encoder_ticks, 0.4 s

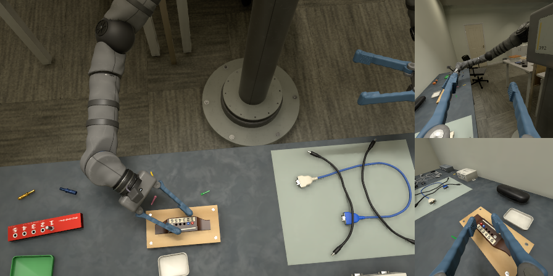R joints 49 43 -45 51 -76 67 -100, 720 -334 71, 51 73 -46, 82 -57 0, 38. L joints 26 28 -7 105 -94 107 -105, 442 103 295, -20 -98 -7, -93 21 -29, 124. Camera 815 -258 1001, -33 0 -95, 5 100 -1
2605,2542,1532,2626,1182,2810,910,38,2349,2368,1964,3246,974,3263,852,124

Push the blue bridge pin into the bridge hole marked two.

2658,2681,1463,2762,1093,2866,1044,50,2349,2368,1964,3246,974,3263,852,124
